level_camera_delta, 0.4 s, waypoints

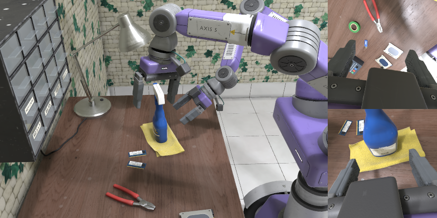R 51 722 1031, -78 59 -19, -23 0 97, 94. L -35 477 745, -17 98 -5, 87 17 46, 94. Camera 1558, -1 56 83, 100 2 0

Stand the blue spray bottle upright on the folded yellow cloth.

R527476506502500489501 L500500499
